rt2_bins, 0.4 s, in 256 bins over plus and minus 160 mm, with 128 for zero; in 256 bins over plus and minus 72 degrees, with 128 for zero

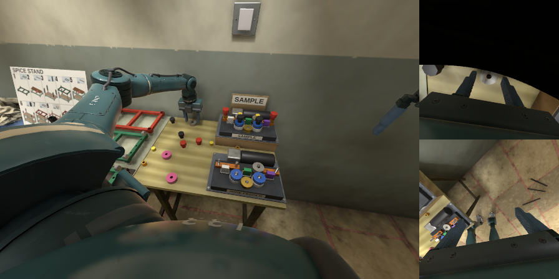R 546 -194 263, 0 0 -100, 0 -100 0, 110. L 546 482 31, 6 3 -100, 43 -90 0, 55. Base. Camera 96 48 479, 59 42 -69, 58 -81 0

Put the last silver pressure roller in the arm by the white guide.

0 128 128 128 128 128 128 0 128 129 118 129 127 128 128 128 128 128
